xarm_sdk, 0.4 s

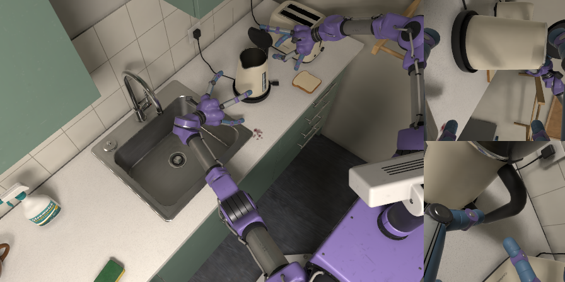R 748 -564 159, 71 36 -61, 50 -87 6, 48, tips 0 -34 179, 144 0 159, 0 33 179, -144 0 159. L 736 -239 132, 1 -96 -27, 70 -18 69, 195, tips 0 110 179, 110 0 179, 0 -110 179, -110 0 179. Camera 116 409 1262, 40 -33 -85, -72 -69 -7
right.set_servo_cartesian([747.9, -563.8, 159.2, 174.4, -52.3, 34.2])
right.set_gripper_position(208)
right.move_thumb(0.0, -33.9, 178.9)
right.move_index(144.1, 0.0, 159.3)
right.move_middle(0.0, 33.4, 178.9)
right.move_ring(-144.1, 0.0, 159.3)
left.set_servo_cartesian([735.8, -239.0, 132.3, 111.3, 42.5, 15.3])
left.set_gripper_position(850)
left.move_thumb(0.0, 109.8, 178.8)
left.move_index(109.8, 0.0, 178.8)
left.move_middle(0.0, -109.8, 178.8)
left.move_ring(-109.8, 0.0, 178.8)

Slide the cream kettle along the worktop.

right.set_servo_cartesian([744.2, -564.2, 160.5, 174.7, -52.8, 37.8])
right.set_gripper_position(210)
right.move_thumb(0.0, -34.2, 178.9)
right.move_index(147.0, 0.0, 157.3)
right.move_middle(0.0, 33.7, 179.3)
right.move_ring(-147.0, 0.0, 157.3)
left.set_servo_cartesian([744.1, -256.0, 127.2, 112.3, 42.5, 17.9])
left.move_middle(0.0, -109.9, 178.8)
left.move_ring(-109.9, 0.0, 178.8)
